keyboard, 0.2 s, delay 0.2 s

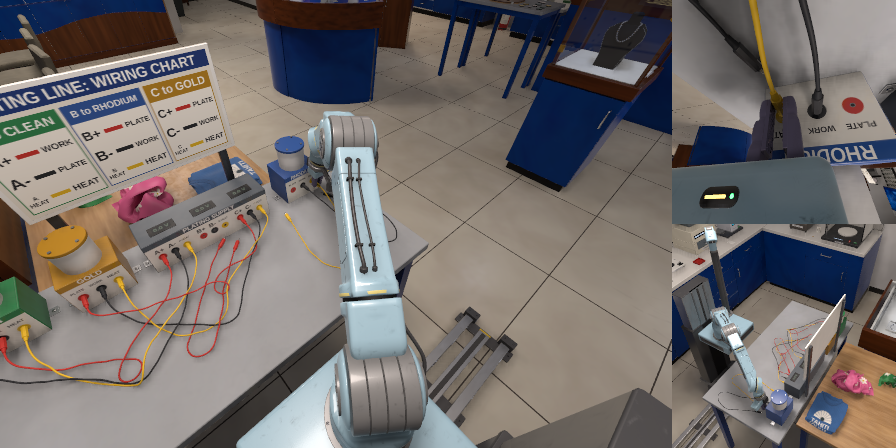R -71 654 817, -17 96 20, -76 0 -65, 11. Base. Camera 713, 0 72 69, 100 0 0

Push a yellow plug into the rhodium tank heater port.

> a3 f1 w3 x11
